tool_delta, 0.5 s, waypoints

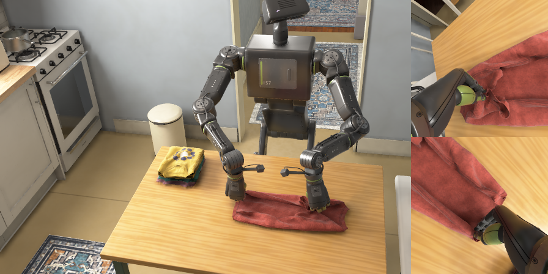R 37 1320 1502, 20 72 66, -20 69 -69, 0, tips 14 40 125, 19 53 126, 3 50 126, -12 47 122, -28 49 109. L 298 1304 1377, 11 90 43, -8 -42 90, 0, tips 15 -41 126, 22 -53 126, 2 -47 126, -13 -46 122, -28 -49 109. Base. Camera 1352, -5 56 82, 100 9 0

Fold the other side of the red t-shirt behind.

R499518486500500500500t505531485i500481492m501491496r500500500 L509477490500500495500t504464484i498520492m502509495r500499500l500500500 B500500500
